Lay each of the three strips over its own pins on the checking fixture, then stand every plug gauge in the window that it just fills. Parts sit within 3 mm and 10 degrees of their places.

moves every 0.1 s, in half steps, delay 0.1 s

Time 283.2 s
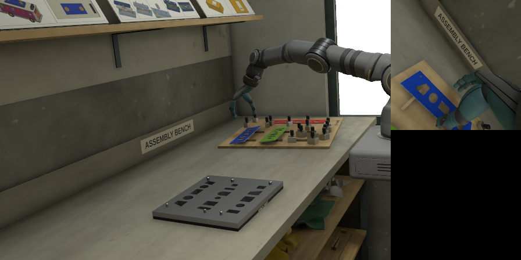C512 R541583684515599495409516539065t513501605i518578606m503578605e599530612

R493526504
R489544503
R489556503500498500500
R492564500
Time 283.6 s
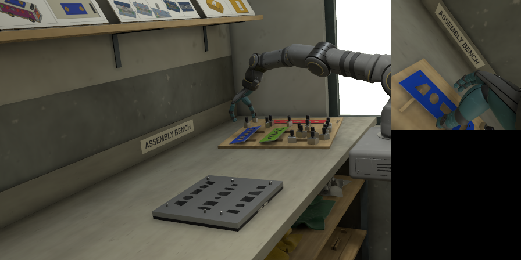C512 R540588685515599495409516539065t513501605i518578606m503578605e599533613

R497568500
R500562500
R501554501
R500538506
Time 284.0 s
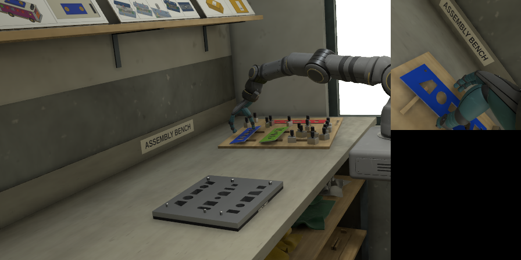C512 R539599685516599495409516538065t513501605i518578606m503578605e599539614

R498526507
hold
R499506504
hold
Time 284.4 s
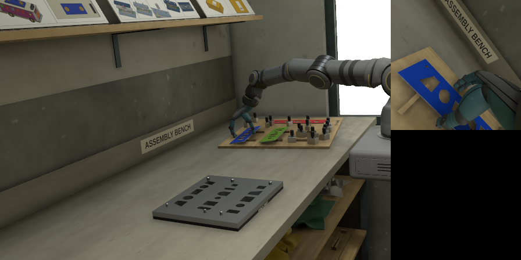C512 R539603685515599495409516538065t513501605i518578606m503578605e600544616

Ri500500499
Ri500501499
R501502501499500499500
Rm500501500
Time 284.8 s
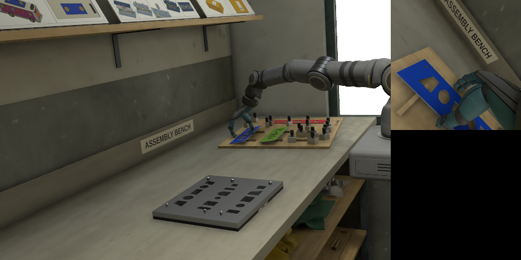C512 R539603686515599495409516538064t513500605i518578605m504577605e601545616

hold
hold
R501502499
hold
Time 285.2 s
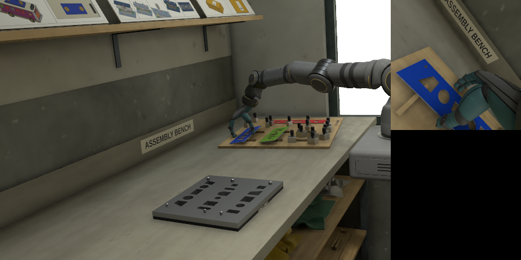C512 R539603686515599495409516538065t513500605i518578605m504578605e602547617

Rm499502501
hold
Ri500500501
Rt500505500i500493500m500495500
Rt500510500i500487500m500489500
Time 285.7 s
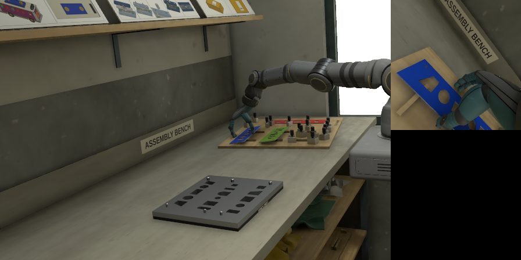C512 R539603686515599495409516538065t513501605i518579605m503578605e602546617

Rt500511500i500489500m500488500
R501500499t500506500i500497500m500488500
Ri500497500m500502500
Rt501508500i500494500m500499500
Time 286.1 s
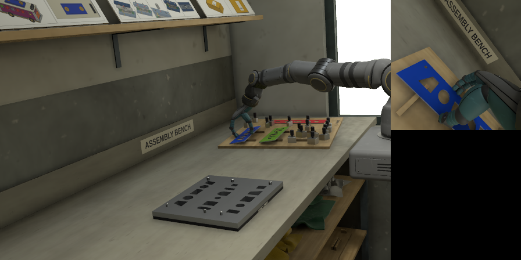C512 R539603686515599495409516538050t512506605i518569605m503569606e602546617

Rt501508499m500500499
Rt501510499i500493499m500497499
Rt501510499i500493499m500496499
Rt501512499i500492499m500495500
Rt501513499i500491499
Rt501514499
Rt501515498i499490499m500495499
Rt501517498m500494499
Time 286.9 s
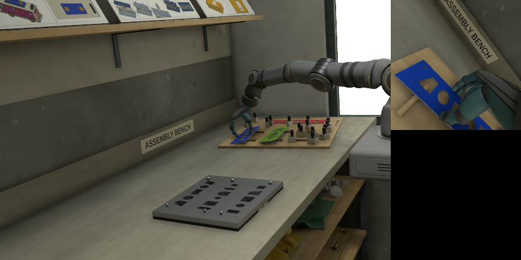C512 R539602686515599495409516538045t513510605i518566605m503568605e602546617

R503500500
R504482499
R504456496
R497422489
R491400476
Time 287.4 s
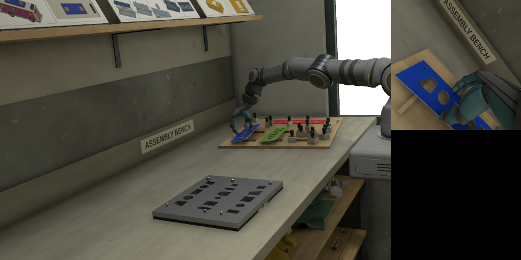C512 R539600686516599495409516538044t512510605i517566606m503568605e601543616

R478414449501502501500
R472442419
R465470389501504504500
R460488366501504504500
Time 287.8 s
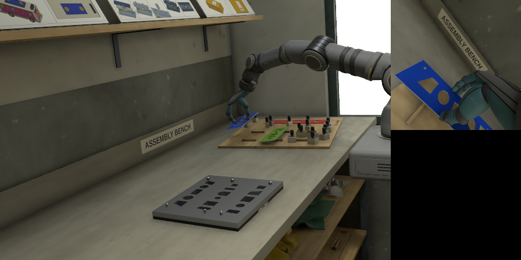C512 R536586677515599495409515539044t512510605i517566606m503568605e597528608

R454496352501504504500e478414382
R450502342501504501500e484432382
R450502339501504501500e491444387
R450502339501504504500e499454392
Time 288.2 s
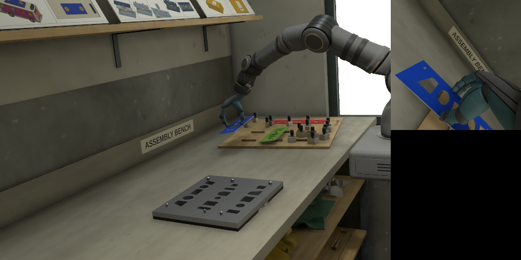C512 R528586653512599496410512541044t512510605i517566606m503568605e592513590

R450502339501504504500
R450502342501504504500
R449502341501504504500
R450500342501504504500
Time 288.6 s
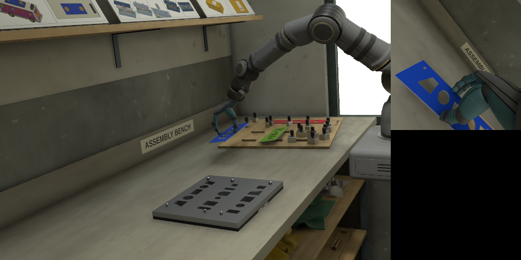C512 R521586630509600497410510543044t512510605i517566606m503568605e593506572

R449502341501504504500
R449500341501504504500
R449502341501504504500e502526395
R449502341501504504500
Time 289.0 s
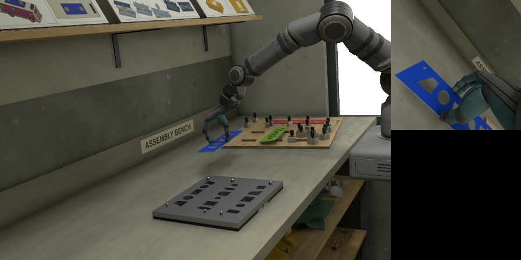C512 R512586604507600498411507545044t512510605i517566606m503568605e593505557

R449502341501504504500
R448500342503504506500
R448500342503504506500
R449502341503504506500
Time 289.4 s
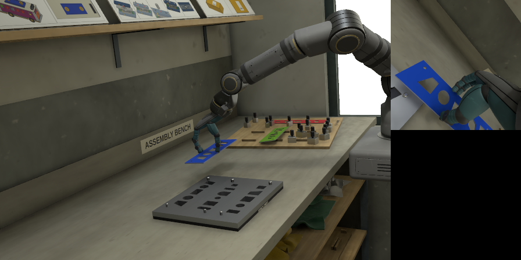C512 R503587578504600499412504547044t512510605i517566606m503568605e594512541

R449502341501504504500
R450502342501504504500e494580448
R450508351500504506500
R458524371500504506500
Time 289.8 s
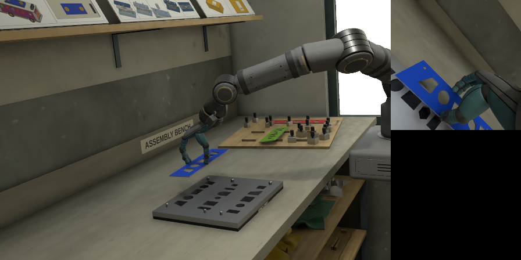C512 R494587549502600500413501550044t512510605i517566606m503568605e594523530

R469540399
R483550442500502503500
R492546474
R499534496
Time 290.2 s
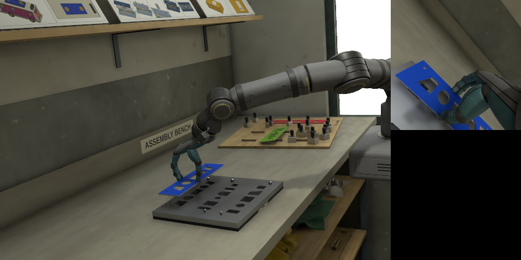C512 R489593533500600501414499551044t512510605i517566606m503568605e591535527

R501520501
hold
hold
hold
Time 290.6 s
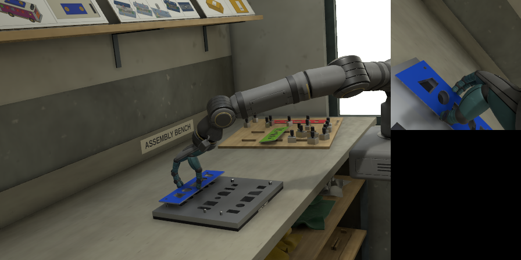C512 R489597532499600501414499552044t512510605i517566606m503568605e590538527

hold
R500498503
hold
R501502501
R501506499500500503500
hold
R501504499
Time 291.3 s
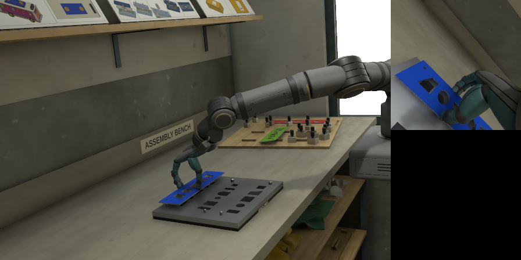C512 R489598532499600500414499551044t512510605i517566606m503568605e590538527

R501504501
R501504501
R501504501
R501504501
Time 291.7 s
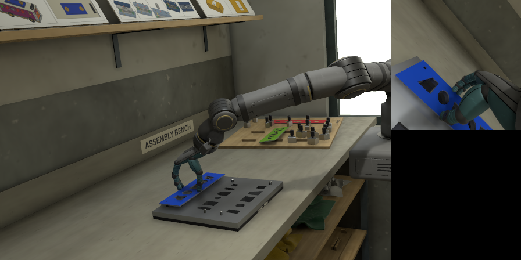C512 R489598532498600501414498551044t512510605i517566606m503568605e591538526

R501506501
R500506503
R500506503
R500506503
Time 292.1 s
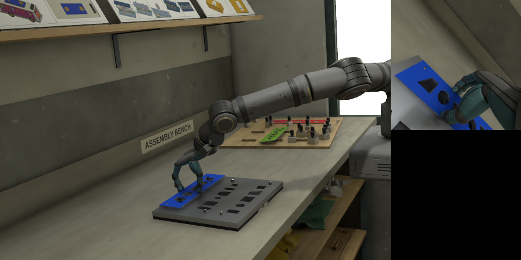C512 R489599532498600501414498551044t512510605i517566606m503568605e591539526

R501508501
R501508501
hold
R499504501
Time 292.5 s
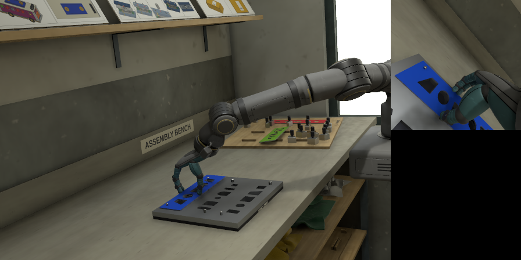C512 R489601532498600501414498551044t513510605i517566606m503568605e591539526

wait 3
Rt501516498m500495499
Rt501509499i500496499m500498499
Rt500499500i500504500m500503500
Rt500495500i501508500m500505500
Ri501509500m500506500
Rt500494500i500505500m500504500
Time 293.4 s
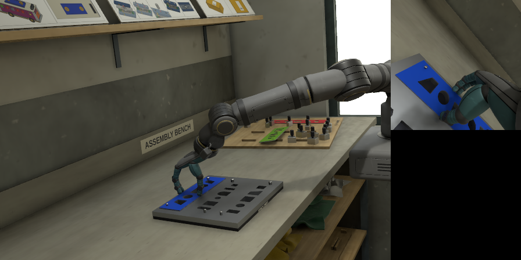C512 R489601532498600500414498551048t513509605i517569606m503570605e590540527

Rm500501500
Rt500496500
R501492501t500498499
R501472501
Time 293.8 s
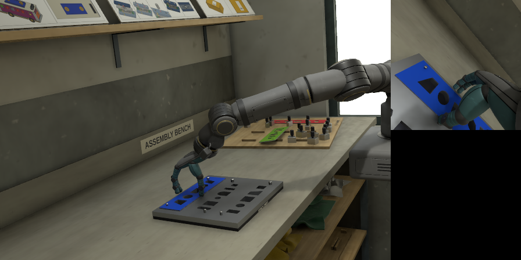C512 R489601532498600501414498551057t512504605i517574606m503574605e590540527

R505450511500504500500t500501500
R516434531500508500500t500502500
R534438561500516500500
R555458597499522499500e537444478
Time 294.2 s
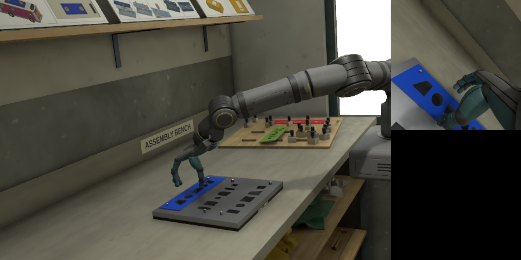C512 R489595533498600501415498553057t513503604i517574606m503573605e592536526

R570480624499530499500
R580494640499534499500
R581498644501536499500
R582500646501536499500
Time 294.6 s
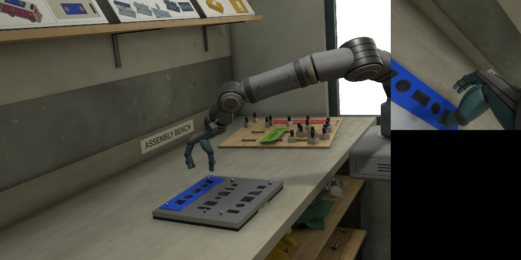C512 R497590548498600500422499563056t513505604i517574606m503573605e597527523

R582500646501536499500
R582500649501536499500
R582500649501536499500e497476520
R581500647501536499500e490482524
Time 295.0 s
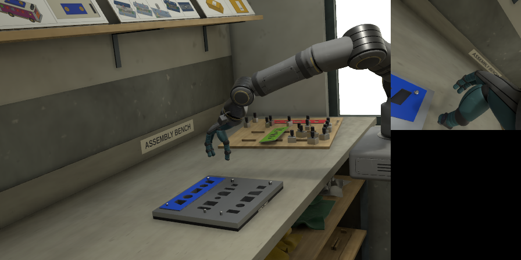C512 R512590574498600500438499578056t513505604i517574606m503573605e600520524

R582500646501534499500e485484531
R582500646500534497500e478486538
R582500646499534499500
R582500646500536500500
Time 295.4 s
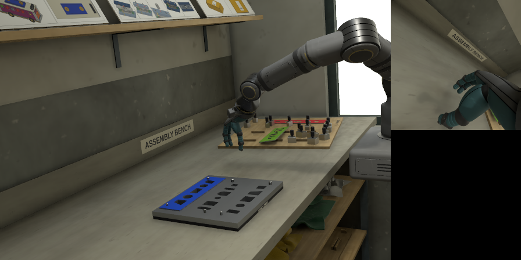C512 R525590598499600501454499589056t513505604i517574606m503573605e598517529

R582500646500536500500
R582500646501536499500
R581500644501536499500
R581500644501534499500
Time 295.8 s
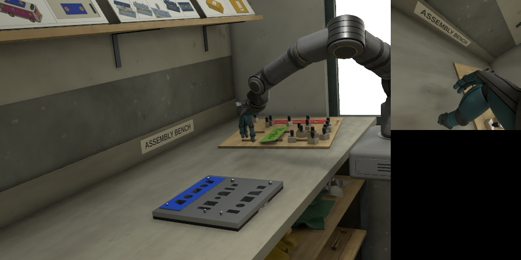C512 R539590621499600501473499596056t513505604i517574606m503573605e593514539

R581500644500534500500
R581500647500534500500e466516591
R581500647500536500500
R582500646500536500500
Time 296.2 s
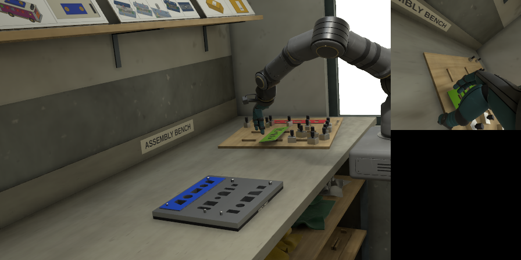C512 R552590645500600501493499600056t513505604i517574606m503573605e587515553

R581500644500536500500
R581500644500534500500
R581500644501534499500
R582500646501534499500
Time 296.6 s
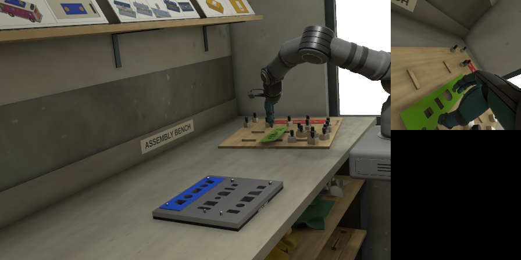C512 R565591669500600500513500599056t513505604i517574606m503573605e583520570

R582500643503534500500e512558622
R580500640501534501500
R573500627501532501500
R562502610501526501500
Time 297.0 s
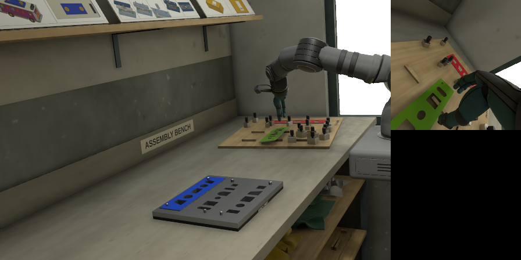C512 R576591689501600500529499596056t513505604i517574606m503573605e585528590

R548502584503520500500
R527500551
R512498524
R503498506500502500500
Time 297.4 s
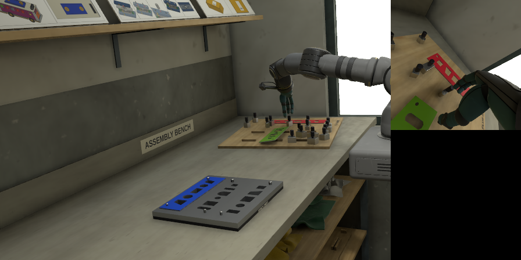C512 R587591707501600500544499590056t513505604i517574606m503573605e592536606

hold
hold
hold
hold
B501493500
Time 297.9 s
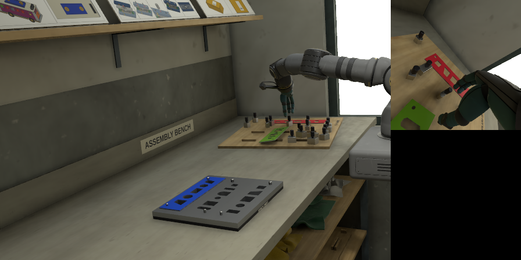C512 R587591708501600500545499589056t513505604i517574606m503573605e593536607

B504479500
B507463500
B509453500
R501502504 B509451501
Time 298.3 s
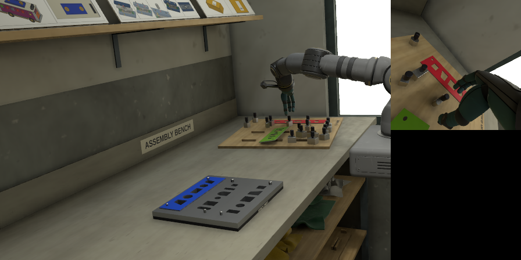C512 R589590713501600501545499589056t513505604i517574606m503573605e595536614

B508457501
B505470500
hold
hold
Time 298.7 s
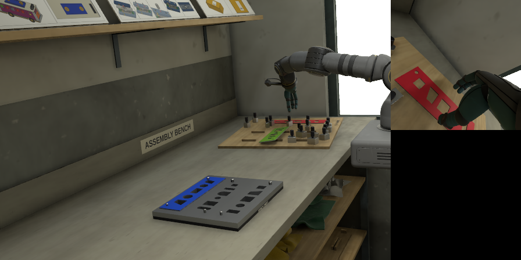C512 R595591731501600500545499590056t513505604i517574606m503573605e602536630

hold
hold
hold
hold
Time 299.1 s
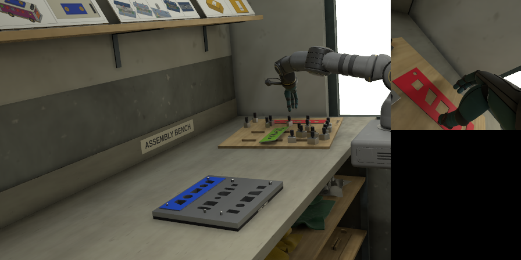C512 R596591732501600500545499590056t513505604i517574606m503573605e602536631

R500500500m500501500
R501512504t500496500i500504500m500505500
R504524510501498501500
R504540513t500496500
R504550510
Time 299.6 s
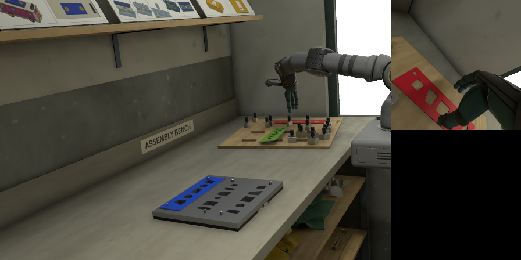C512 R596592733501600500544499590061t513503604i517576606m503577605e602537632

R503554506500498500500
R500550503
R501540501
R500530500
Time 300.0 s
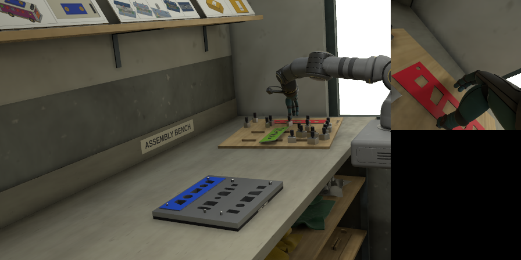C512 R597600734501600501543499590064t513501604i517577606m503578605e603541633

R500518500
hold
hold
Rt500504500i500498500m500497500
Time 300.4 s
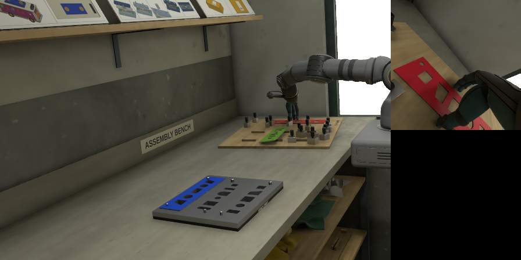C512 R597604734501600501543499590064t513501604i517577606m503578605e603543634

Rt500510500i500493500m500491500
Rt500513500i500489500m500488500
R500502500t500513500i500489500m500488500
Rt500502500i501500500m500501500
Rt501508500i500496500m500497500
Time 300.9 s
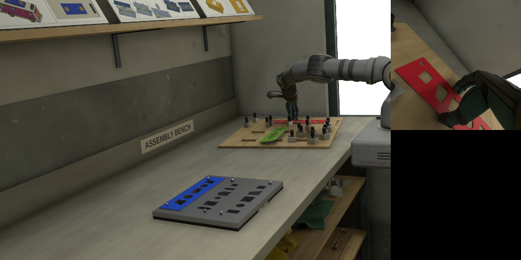C512 R597604734501600501543499590048t512509604i517570606m503570605e603543634

R500504500t501508499i500497499m500497499
Rt501510499i500495499m500495499
R500502500t501511499i500495499
Rt501512499i500494500
Rt501513499
Rt501514498i500493499m500494499
Rt501515498i500492499
Rt501516498i500491499m500493499
hold
R500490500
R500470500
